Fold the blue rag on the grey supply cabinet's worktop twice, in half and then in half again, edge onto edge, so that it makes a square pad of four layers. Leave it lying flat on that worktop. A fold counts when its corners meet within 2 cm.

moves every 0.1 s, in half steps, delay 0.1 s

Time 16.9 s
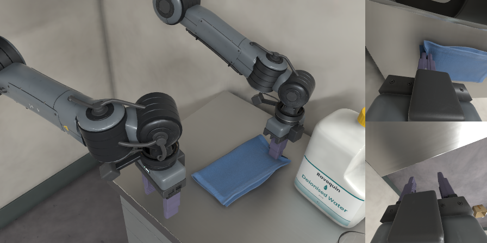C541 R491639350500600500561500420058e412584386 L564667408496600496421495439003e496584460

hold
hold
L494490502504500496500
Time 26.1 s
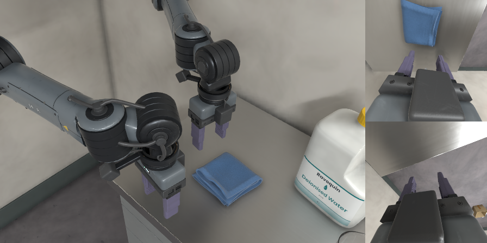C541 R491639350500600500561500420058e412584385 L517639393500600500420500441058e491584479

done
